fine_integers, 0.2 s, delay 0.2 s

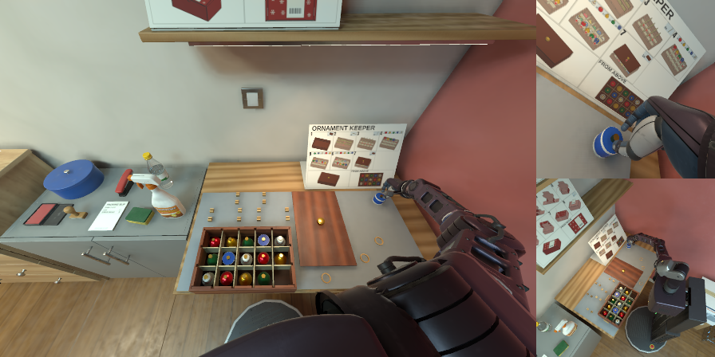R 368 -649 73, 6 -3 -100, 87 -49 6, 9, tips 12 24 105, 12 55 106, 6 36 62, -8 34 55, -18 33 50. Base. Head -20 50. Camera 122 -31 705, 60 -22 -77, -34 -94 0
36762,-64927,7253,26627,15609,533,884,1246,2415,10456,1249,5470,10560,554,3649,6216,-800,3405,5538,-1823,3252,5015,0,0,0,-3497,8743

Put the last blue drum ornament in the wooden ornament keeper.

36813,-64950,5637,26611,15596,511,861,1313,2488,10456,1225,5450,10556,550,3653,6229,-800,3407,5544,-1811,3248,5018,-9,0,1,-3493,8743
